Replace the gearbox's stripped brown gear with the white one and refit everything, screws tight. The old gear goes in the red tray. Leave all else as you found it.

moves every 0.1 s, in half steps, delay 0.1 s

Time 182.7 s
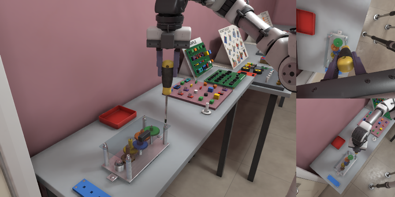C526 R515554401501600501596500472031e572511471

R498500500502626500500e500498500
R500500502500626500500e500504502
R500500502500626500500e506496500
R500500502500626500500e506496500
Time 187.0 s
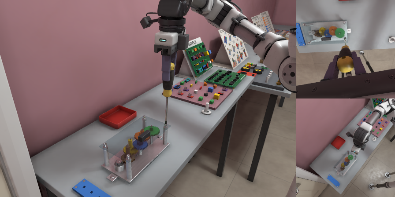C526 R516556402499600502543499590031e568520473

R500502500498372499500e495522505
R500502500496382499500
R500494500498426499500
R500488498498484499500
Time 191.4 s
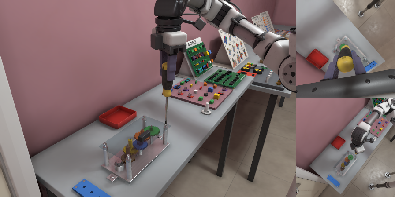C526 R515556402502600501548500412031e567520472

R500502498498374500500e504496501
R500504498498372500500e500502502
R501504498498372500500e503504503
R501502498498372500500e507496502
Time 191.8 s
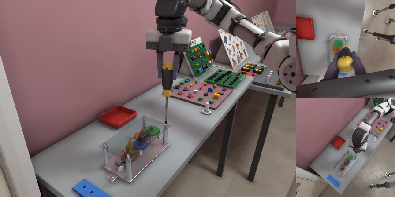C526 R516556401501600502595500470031e567520472

R502504500498372500500e505506505
R502504500498372500500e505506505
R500502500498372499500e505504505
R500502500498374499500e503508505
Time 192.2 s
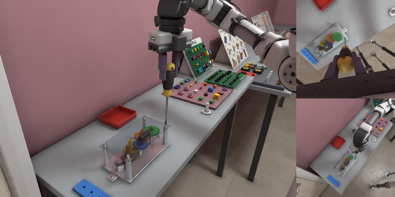C526 R516556401499600502577499564031e567520472

R500504500498372499500e506506507
R500502500498372499500e505504505
R500502500498372499500e503508505
R500502500498372499500e493526506
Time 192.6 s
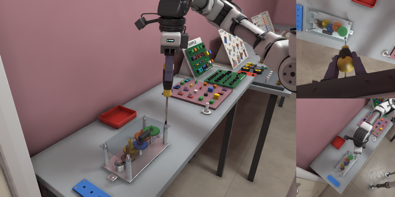C526 R516556402499600501511499599031e568520473

R500502500498380499500e498518507
R500502500498422499500
R500502500498468499500e505498503
R502502500498494499500
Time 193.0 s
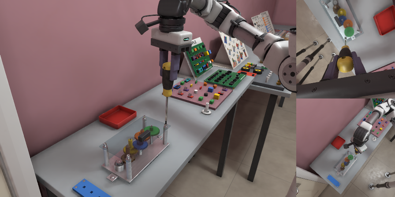C526 R516556402499600500440499580031e568523474

hold
hold
R500496498498508499507
R500486500500516498500
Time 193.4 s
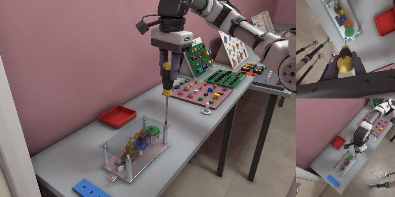C526 R516556402498600500437499578031e568522474

R498470517500524498500
R498462540501530496500
R493472578504560491500
R492490605504590484500
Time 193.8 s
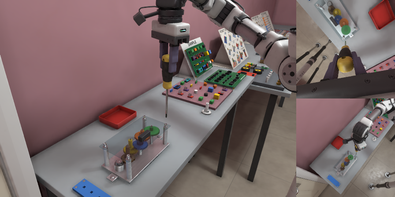C526 R516550407501600500452500588031e571519474

R494500613503610481500
R493500603501616479500e553470507
R494504590497618480500e549472504
R492512582493618481500e545482507
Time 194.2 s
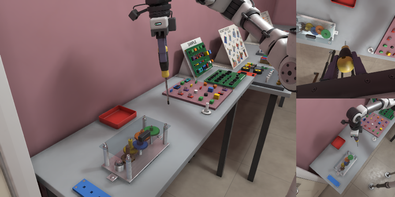C526 R514550426512599497516501599031e581514476

R492528574489618482500e549498514
R491542568486618485500e550510518
R488556565483618490500e558528525
R484564566482616494500e562556534
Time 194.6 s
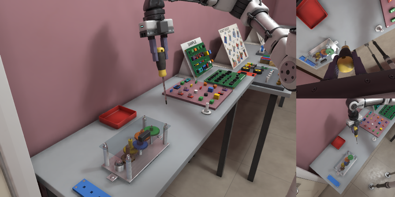C526 R512556443513596475589500546031e591513479

R482576568481612499500
R482584568482604501500
R488584550488574501500
R495578530494542501500
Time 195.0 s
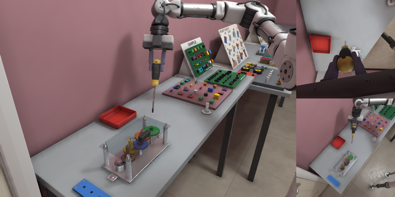C526 R508572457489591461596500473031e604523485

R506566533504518499500
R520554553511506495500
R527554567523500492507
R530568569530498488500
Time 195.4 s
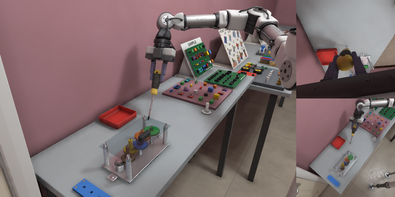C526 R510584465486593465592500462032e609529486

R526580563535500485500
R524588554535500485500
R520592545533500485500e477490498
R515590533530498488500
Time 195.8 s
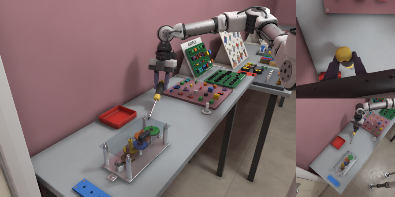C526 R515600478495599486592500462032e609527486

R507576521523498492500
R505558511513498495500
R503532505
R500512502502500500500
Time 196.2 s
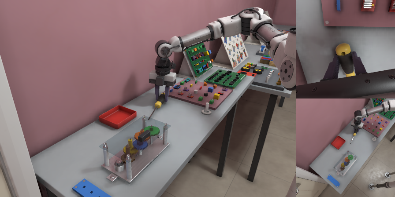C526 R517614482500600499593500463032e604529486

hold
hold
R500506500500500500513
hold
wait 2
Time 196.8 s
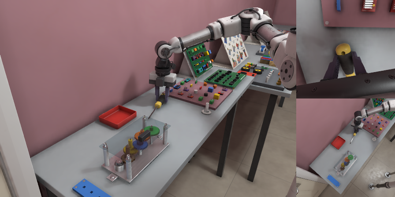C526 R517614482500600500593500463032e604529486

hold
hold
R500482500
R500458500
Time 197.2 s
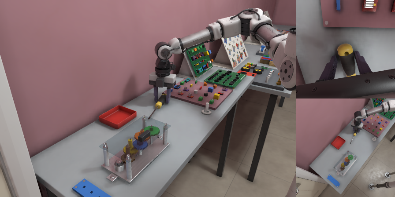C526 R517615482500600500593500463045e604529486

R500424502500502500500
R500394500
R496386484500504500500e512468491
R491398455500506500500e503492497
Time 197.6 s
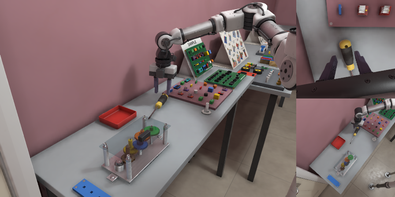C526 R517602482500600500592500462045e606522485

R484430421500508498500e486508502
R479464392500508498500e464498497
R474490374500508500500
R473500369500508500500e440498492
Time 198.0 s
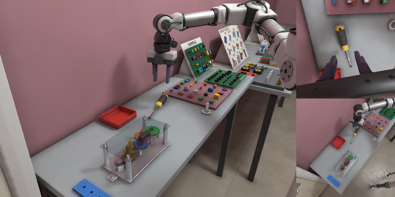C526 R514587468500600500590500457045e604521484

R473502369500510500500e431516495
R475502368500510500500e423512489
R475500368500510500500
R475500368500510500500
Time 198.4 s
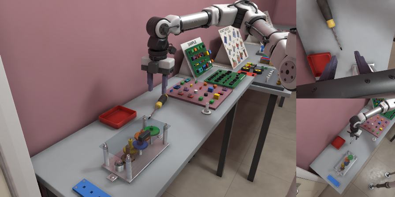C526 R509587442500600500588500452045e591522482

R473500369500510500500
R473500371498510500500e401514461
R473500369498508500500e401526459
R473500369498508500500e402516448
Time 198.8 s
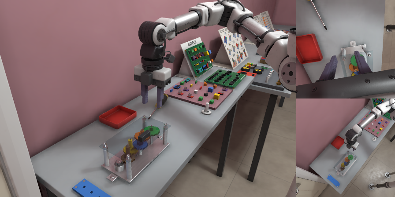C526 R504587415500600501584500446045e572520475

R475508378500506500500e408500437
R479522392500506500500e421502440
R487540423e441514455
R492548459e465522478
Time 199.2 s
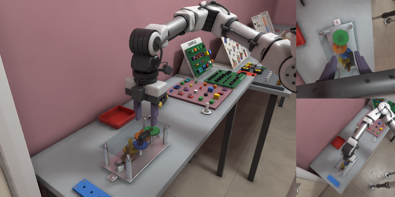C526 R500589391500600500581500442045e554522464

R499540488
R500522498
R500506500
hold
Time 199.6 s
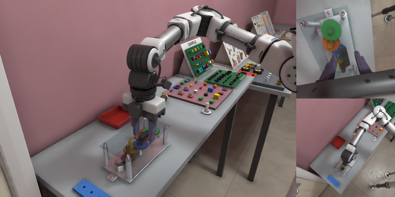C526 R499596385500600500581500441045e549525461

hold
hold
R500500500500500500460
R500500500500500500460
R500500500500500500460
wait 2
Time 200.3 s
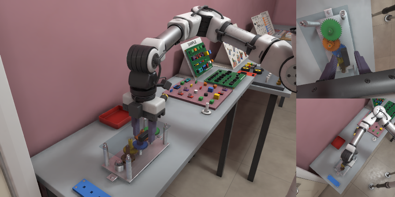C526 R499596386500600500581500441036e549525461

R500500500500500500471
hold
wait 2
R502498500
R502494500
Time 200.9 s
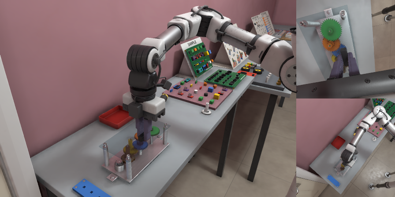C526 R499596386500600500581500441013e549525461

R502490500
R500486500
R500484500
R500482500
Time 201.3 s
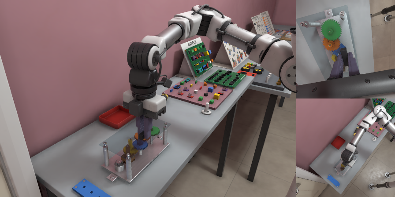C526 R499594385500600500581500441013e549525461

R500486500
hold
hold
hold
R500494500
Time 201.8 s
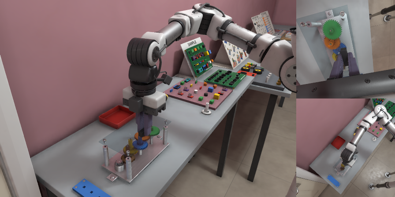C526 R499592385500600500581500441013e550524461

R496486499
R474472496
R447464493
R417474488
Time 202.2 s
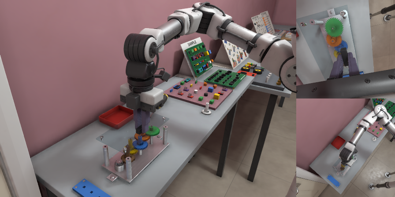C526 R497589385500600500581500441013e549523460

R398490487
R389502487
R387502487
R387504485
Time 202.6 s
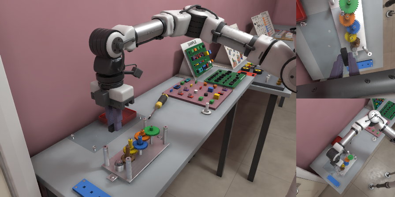C526 R476586382501600500581499441013e540524450

R395512485
R430548491
R466584496
R492608500
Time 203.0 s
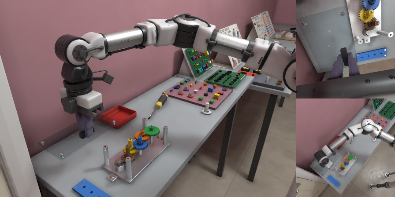C526 R459592380501600500581499441013e530530436

R500606500
R502586500
R502562500
R500538500
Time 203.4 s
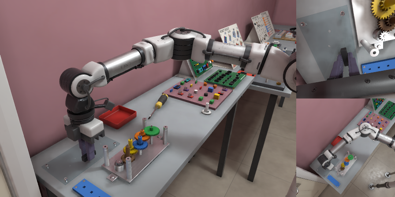C526 R458611380500600500581500441013e529540437

R500526500
R500512500
hold
hold
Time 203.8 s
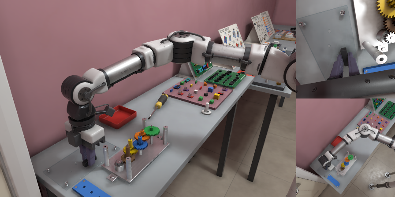C526 R458614380500600500581500441013e528543436

R500510500500500500519
hold
hold
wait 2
R502504500
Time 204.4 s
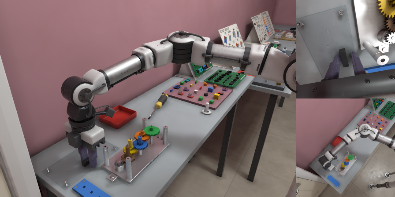C526 R458615380500600500581500441032e528543436

R502490500
R502468500
R500444500
R500432502
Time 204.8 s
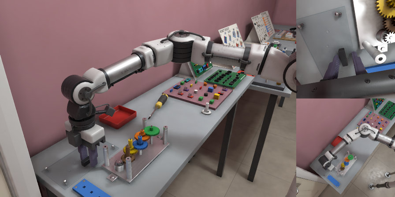C526 R458613380500600500581500441032e528542437

R499428502
R498428500
R512434505
R537444517
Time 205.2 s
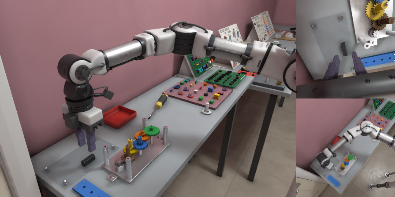C526 R458599380500600500581500441032e529535437

R566462533
R589480543
R601494547
R607500549
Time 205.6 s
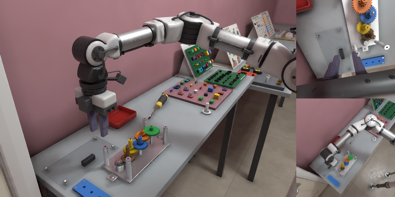C526 R469591385499600500581500441032e537528447

R607500549
R608500551
R603504548
R596516544
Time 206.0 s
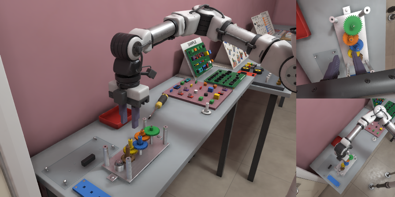C526 R490591395499600500581501441032e552524463

R572528531
R537542517
R509544504
R500538500
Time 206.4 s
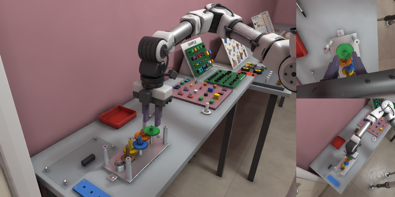C526 R505596402500600500581500441032e563525471

R500522500
hold
hold
hold
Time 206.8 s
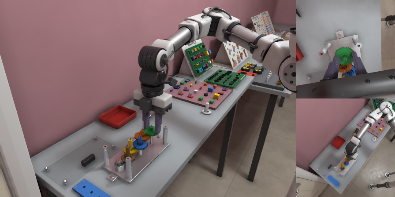C526 R505601402500600500581500441032e562527472

R500500498500500500468
hold
R500500500
hold
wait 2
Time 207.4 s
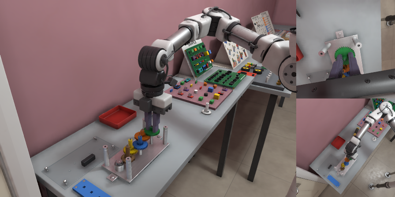C526 R505601402500600500581500441016e562527472

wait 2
R501498498
R502496500
R502486500
R502474500
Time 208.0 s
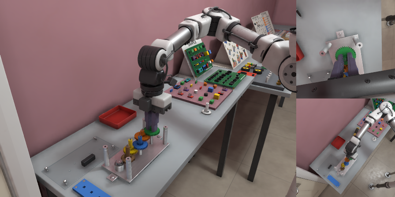C526 R505600402500600500581500441011e562527472

R502462500
R500454500
R515452509
R535454524
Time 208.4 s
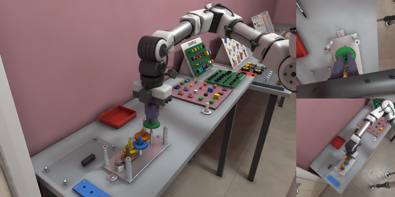C526 R505593402500600500581500441011e563524471

R562464542
R584480553
R581514552
R559552539
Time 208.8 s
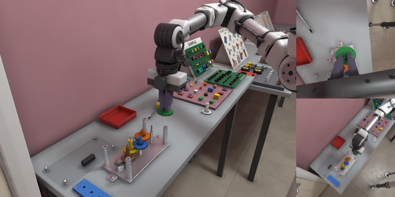C526 R518587411500600500581500441011e576520477

R532586521
R514606507
R504600499
R500580498
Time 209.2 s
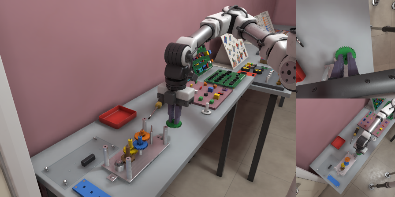C526 R524602415501600500581500441011e583526482

R500554500
R500536500
R500520500
R500508500
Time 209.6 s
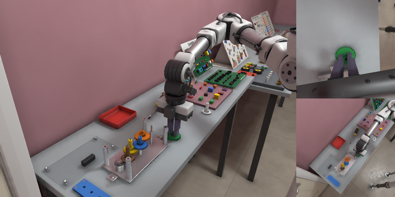C526 R524615415500600500581500441011e580533482

hold
hold
R500502500500500500521
hold
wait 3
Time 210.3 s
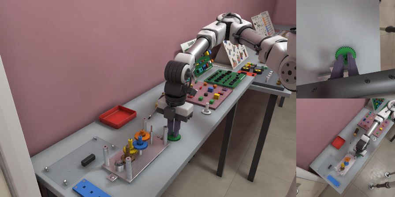C526 R524615415500600500581500441011e580533482

hold
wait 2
R500488500
R500466500
R500444500
